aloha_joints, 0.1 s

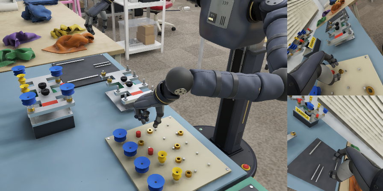R joints 114 74 -112 112 -108 60 -136, 537 -349 182, 0 0 -100, 100 0 0, 37, tips 15 21 124, 24 72 125, 6 73 125, -10 40 66, -21 39 59. L joints 53 44 -49 80 89 -72 -48, 587 228 45, -1 0 -100, -35 94 0, 26, tips 15 -26 124, 24 -67 126, 7 -67 126, -10 -40 66, -22 -39 60. Torso joints 652. Base. Camera 934 791 547, -42 -74 -52, -87 49 1
[0.931, 0.766, -0.849, 1.388, 1.558, -1.260, -0.832, 0.27, 0.015, -0.026, 0.124, 0.024, -0.067, 0.126, 0.007, -0.067, 0.126, -0.010, -0.040, 0.066, -0.022, -0.039, 0.060, 1.993, 1.285, -1.955, 1.962, -1.884, 1.053, -2.367, 0.38, 0.015, 0.021, 0.124, 0.024, 0.072, 0.125, 0.006, 0.073, 0.125, -0.010, 0.040, 0.066, -0.021, 0.039, 0.059, 0.652, 0.000, 0.000, 0.000]

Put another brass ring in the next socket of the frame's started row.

[0.929, 0.763, -0.853, 1.386, 1.550, -1.256, -0.839, 0.27, 0.015, -0.026, 0.124, 0.024, -0.068, 0.126, 0.007, -0.067, 0.125, -0.010, -0.040, 0.066, -0.021, -0.039, 0.060, 1.993, 1.285, -1.955, 1.961, -1.884, 1.053, -2.367, 0.38, 0.015, 0.021, 0.124, 0.024, 0.073, 0.125, 0.006, 0.073, 0.126, -0.010, 0.040, 0.066, -0.021, 0.040, 0.059, 0.652, 0.000, 0.000, 0.000]
